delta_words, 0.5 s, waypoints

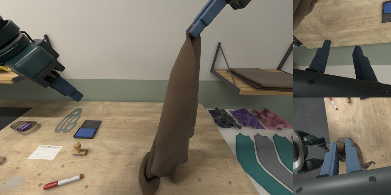R 104 11 298, -59 81 0, 1 0 100, 12. L -185 142 252, 24 87 43, -86 -1 51, 40. Base. Head 0 32. Camera 1209, 0 52 85, 100 0 0

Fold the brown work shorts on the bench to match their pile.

R right 3 up 8 cw 14 tipright 6 close 6 L right 0
